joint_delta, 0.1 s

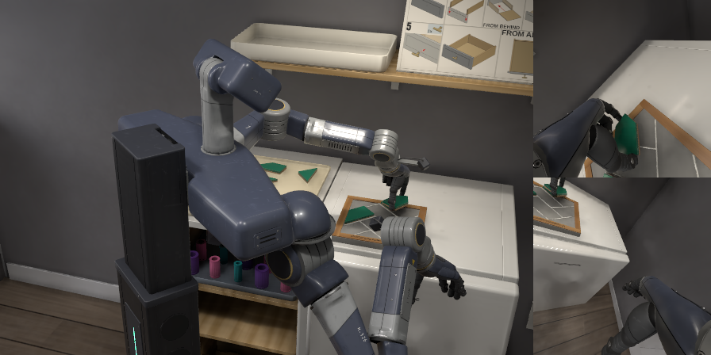R joints 78 54 -64 133 52 -101 30, 382 -271 947, 0 0 -100, 100 0 0, 96, tips 15 -12 123, 21 106 124, 4 106 125, -13 107 122, -28 104 102. L joints 17 94 -99 63 61 -74 80, 668 130 912, 0 0 -100, -89 -46 0, 44, tips 15 -7 124, 15 -86 125, 6 -45 62, -10 -42 56, -22 -41 51. Torso joints 516. Base. Camera -509 -1020 1808, 48 75 -46, 84 -54 1

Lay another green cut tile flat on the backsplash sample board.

R500500500500500500500500t500500500 L470485508452499538439485t501486499i501513500m500500500r500500500l500500500 B500500500
